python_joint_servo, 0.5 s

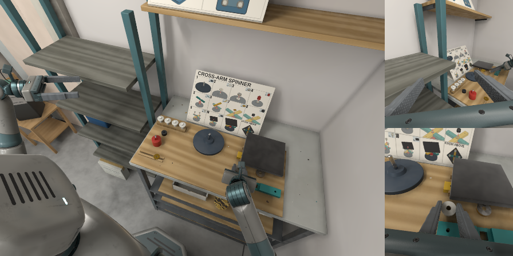R joints 21 38 -26 136 -159 88 38, 596 -241 47, 75 11 -65, 14 -99 0, 36. L joints 1 52 57 116 -68 85 -16, 449 498 343, 74 -64 -20, -63 -76 13, 128. Torso joints 696. Camera 119 -234 851, 56 29 -77, 48 -88 2
right.servo_j([0.361, 0.666, -0.450, 2.374, -2.776, 1.530, 0.657])
right.gripper.move(0.036)
left.servo_j([0.017, 0.910, 1.003, 2.032, -1.185, 1.476, -0.271])
left.gripper.move(0.128)
torso.move(0.696)

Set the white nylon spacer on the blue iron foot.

right.servo_j([0.559, 0.619, -0.474, 2.340, -2.574, 1.590, 0.551])
right.gripper.move(0.026)
